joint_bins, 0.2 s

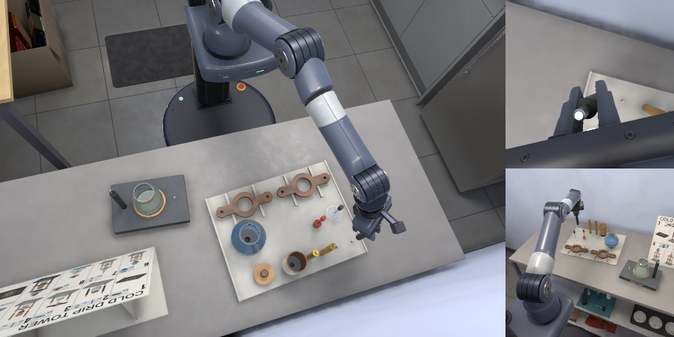R joints -13 72 25 12 57 154, 799 209 168, 39 27 -88, 57 -82 0, 17. Torso joints 545. Base. Camera 878 -243 1103, -33 19 -92, 28 95 9

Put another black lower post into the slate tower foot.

132 108 147 126 128 132 0 128 128 128 128
